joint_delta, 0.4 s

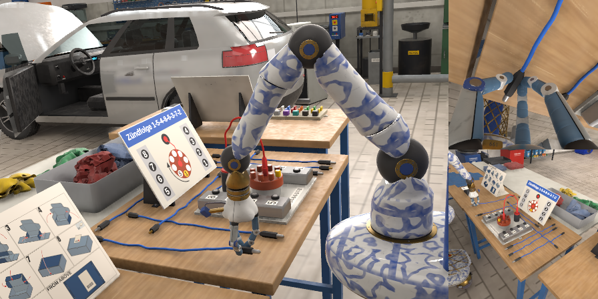R joints -15 30 -3 121 -7 29 109, 451 61 865, 3 -8 -100, -1 -100 8, 9, tips 0 -28 145, 5 0 147, -5 1 147. Torso joints 544. Base. Camera -28 1111 1496, 42 -86 -30, -91 -41 -9

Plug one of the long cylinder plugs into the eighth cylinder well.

R491312495546507643485520t500524490i468484471m532484470 B500500500
